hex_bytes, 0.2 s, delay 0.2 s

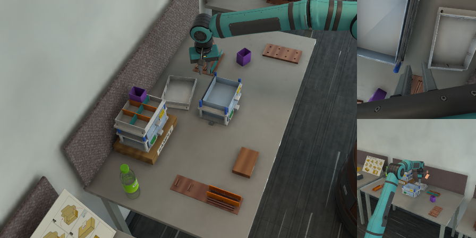R 22 1100 1112, 0 100 3, -100 0 -9, 20. Camera 1860, -6 78 62, 100 8 0

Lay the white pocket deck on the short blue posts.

7AC8CA8ED800810955D16
